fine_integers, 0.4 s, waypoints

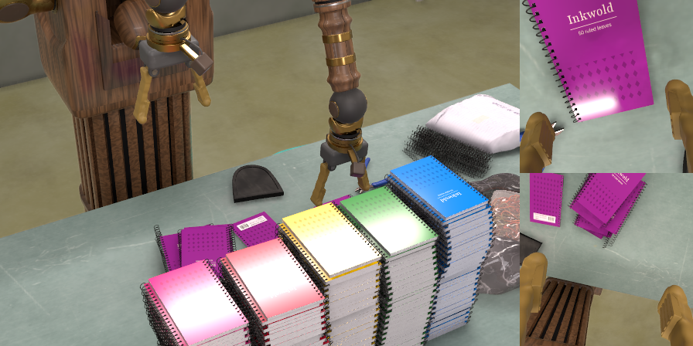R 489 -86 360, 0 0 -100, 0 -100 0, 100. L 486 273 48, 0 0 -100, 0 -100 0, 100. Camera 1601 -531 1108, -70 39 -60, 47 88 1
48860,-8602,35965,31398,11,-29,10000,48584,27332,4829,31414,2,22,10000

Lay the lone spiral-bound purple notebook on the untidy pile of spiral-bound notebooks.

48863,-8599,35966,31402,10,-7,10000,48591,27330,1202,31414,2,15,10000
